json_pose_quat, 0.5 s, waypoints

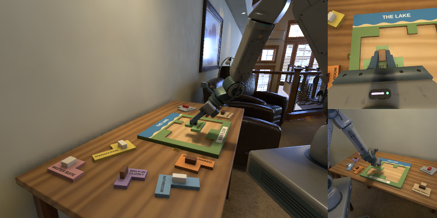R 427 313 84, 39 54 -74, 81 -59 0, 19. Camera -272 588 347, 94 -18 -27, -19 -98 1
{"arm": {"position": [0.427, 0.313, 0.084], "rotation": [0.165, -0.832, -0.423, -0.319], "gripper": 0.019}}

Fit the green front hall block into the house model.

{"arm": {"position": [0.449, 0.274, 0.062], "rotation": [0.161, -0.837, -0.412, -0.322], "gripper": 0.000}}
